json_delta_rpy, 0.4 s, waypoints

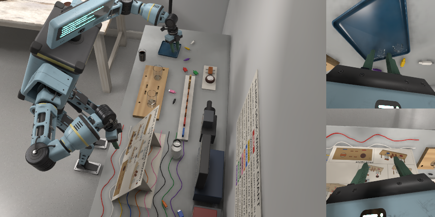R 383 -365 181, 13 3 -99, -25 97 0, 72. L 569 471 25, 19 -17 -97, 67 74 0, 32. Base. Camera 688 -1107 1492, -7 59 -80, 99 15 2

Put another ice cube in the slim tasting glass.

{"right": {"position": {"x": 0.1, "y": 0.0, "z": -0.3}}, "left": {"position": {"x": -0.7, "y": -0.1, "z": -0.2}, "rotation": {"roll": -0.1, "pitch": 0.5, "yaw": 0.0}, "grip": 0.17}}
